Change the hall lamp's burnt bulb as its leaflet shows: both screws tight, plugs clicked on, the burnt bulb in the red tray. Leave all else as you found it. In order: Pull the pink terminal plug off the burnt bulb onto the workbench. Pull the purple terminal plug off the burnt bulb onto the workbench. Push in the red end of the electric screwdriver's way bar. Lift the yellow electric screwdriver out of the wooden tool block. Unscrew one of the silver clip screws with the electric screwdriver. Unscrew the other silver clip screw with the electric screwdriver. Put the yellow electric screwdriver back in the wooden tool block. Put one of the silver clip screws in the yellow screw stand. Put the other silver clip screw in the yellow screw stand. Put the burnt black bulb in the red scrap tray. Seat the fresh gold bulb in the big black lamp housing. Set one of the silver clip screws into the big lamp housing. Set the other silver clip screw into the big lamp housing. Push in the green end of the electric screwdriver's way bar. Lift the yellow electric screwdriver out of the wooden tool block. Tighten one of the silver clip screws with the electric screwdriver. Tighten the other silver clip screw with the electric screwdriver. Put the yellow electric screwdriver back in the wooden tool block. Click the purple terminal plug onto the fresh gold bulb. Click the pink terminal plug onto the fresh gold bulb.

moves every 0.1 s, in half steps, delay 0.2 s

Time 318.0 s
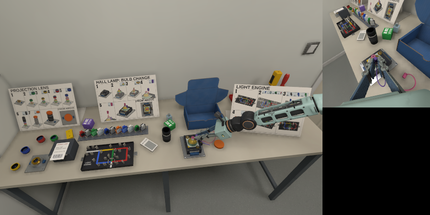C543 R543698399432569524532499595011e656599350

hold
R500504500
hold
R500500500
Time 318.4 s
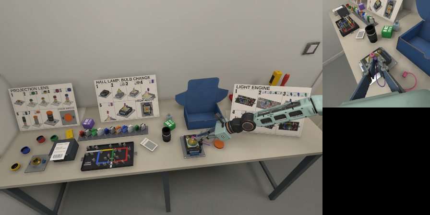C543 R544701399432569524532499595011e656600351

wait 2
R500502500
R500506500
R500510500
R500516500
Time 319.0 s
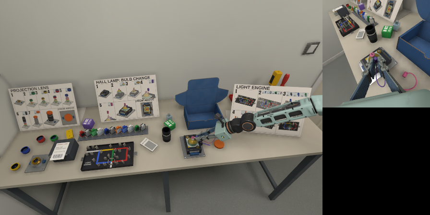C543 R544701399432569524532499595011e656600351

R500520500
R500524500
R500528500
R500528500
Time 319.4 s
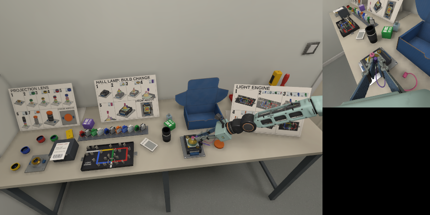C543 R544701399431568525532498595012e656600351

hold
hold
R500524500
R500518500
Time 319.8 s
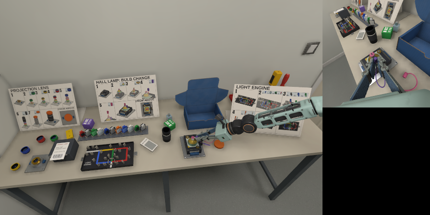C543 R544701399430567525532498595011e655601351

R499512498
R499504498
R499498498
R499494498
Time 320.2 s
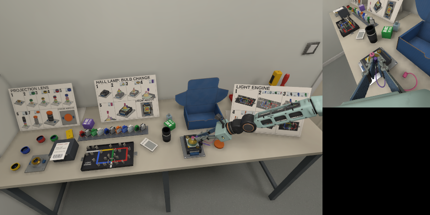C543 R544701399431568525532498595011e655600351

hold
R499494498500500500500
hold
hold
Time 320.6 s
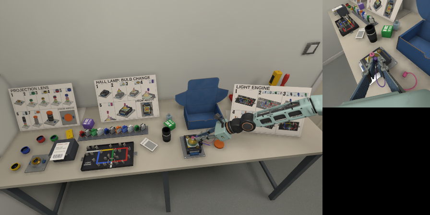C543 R544701399432569524532498595011e655599351

R500498500
R500500500500500500512
hold
hold
hold
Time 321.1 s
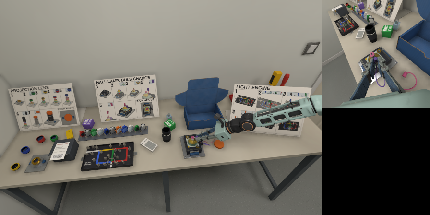C543 R544701399432570524532498595015e655599351

hold
hold
hold
hold
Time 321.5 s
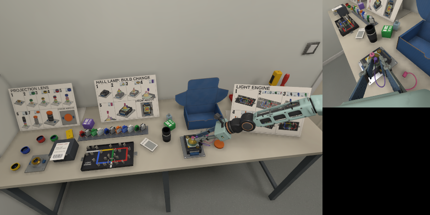C543 R544701399432570524532498595024e655599351

R504496499
R508488497
R515474493
R521462491
R530452489497504500500
R537452486495508497500
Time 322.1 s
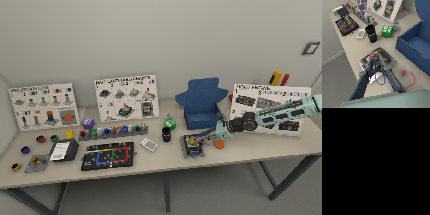C543 R546698398432570524532498595024e657597350

R538462483492514493500
R536474481488522492500
R535488483485526491500
R534494485486530488517
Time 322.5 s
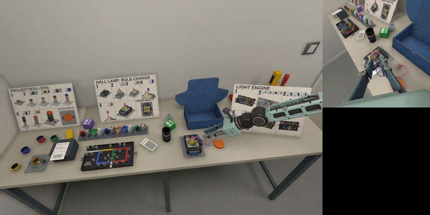C543 R553688396436572526538500592024e661586343

R537498486486532488500
R533496484488532489518
R536498484488534489500
R534496485488534489500
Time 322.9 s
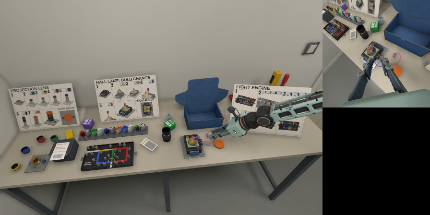C543 R561686392448579532558506581036e651571332

R537498486488534489500
R537496486491534489500
R533496487494530492500
R524496488495526494500
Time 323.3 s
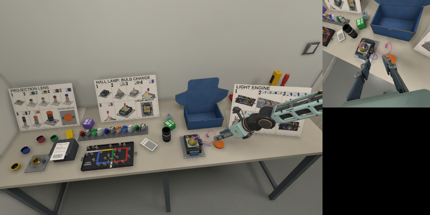C543 R569684389463585537577507563044e639562321

R519498492496518495500
R512498496499512496500
hold
hold
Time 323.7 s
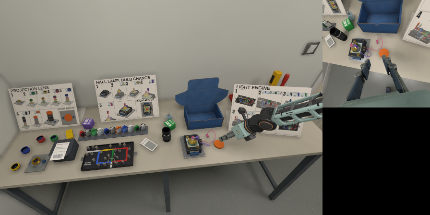C543 R575683387474588540589505546044e632558313

hold
hold
B501500500
B507503500
B519509500
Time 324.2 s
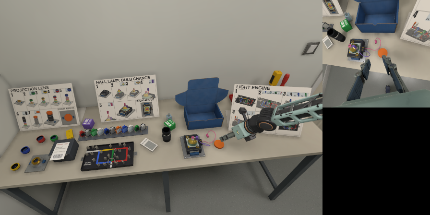C543 R576683387476588541590504544044e630558311

B532516499
B543520499
B549523499
B552525498
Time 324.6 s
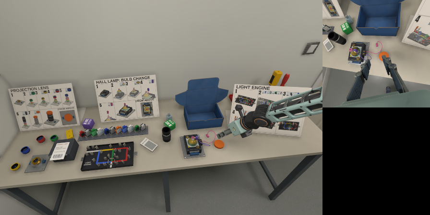C543 R572683394476588541590504544044e626557319

B552525498
B548523499
B541519499
R502500499 B528513499
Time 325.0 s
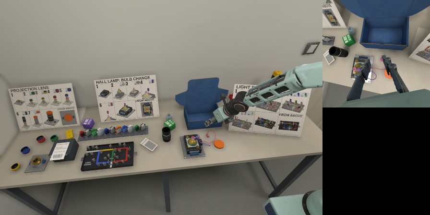C543 R559683416476588541590504544044e613558340

B515507500
hold
hold
hold
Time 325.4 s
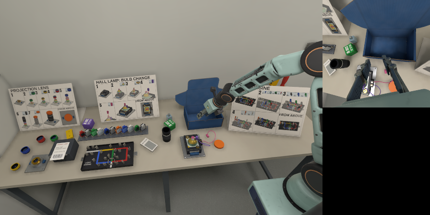C543 R552684429476588541590504543044e606558353

hold
hold
hold
hold
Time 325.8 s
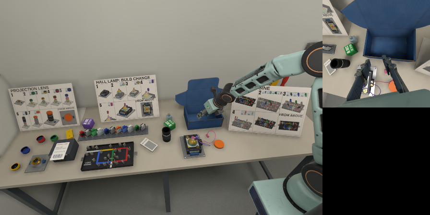C543 R552683428476588541590504543044e606558353

R502502499497502500500
R504504499492502499500
R506508498483504498500
R508510497476508496500
R509512495471510495500
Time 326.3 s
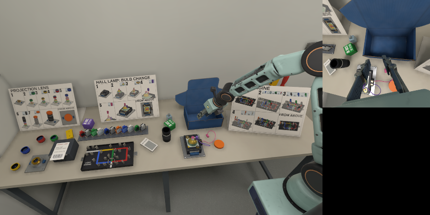C543 R553684428477589539590505543044e607558354

R511514494468510495500
R512514493465510495500
R512514493465510492500
R511514494467510491500
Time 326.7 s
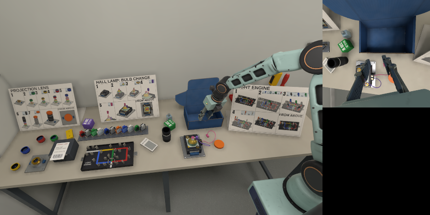C543 R555687428483596521593509534044e612563363

R511514494467510491500
R512514493466510489500
R513514494467510488500
R513516494469512486500
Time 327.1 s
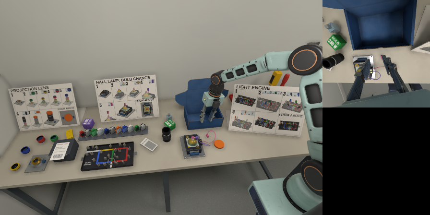C543 R557690426491599496596510524044e612572373

R512516493469512486500
R512524493473510488500
R509534493478506489500
R505540493487504493500
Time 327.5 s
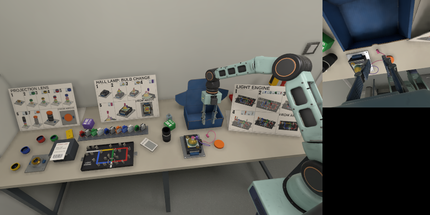C543 R560693425499596472599505514044e608584382

R503542495492502496500
R502532496
R500522497
hold
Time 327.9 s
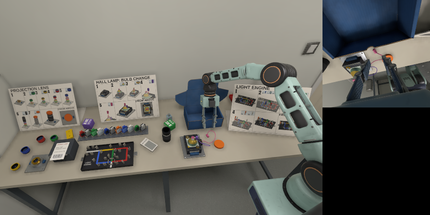C543 R562701423504592461600500510044e605594388

hold
R500500500
hold
hold
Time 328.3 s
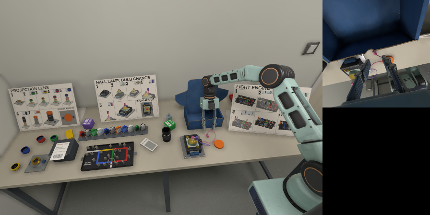C543 R562704423504592461600500510044e605596389

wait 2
R505506503500502500516
R511514504
R512526503
R509538498
R505544496
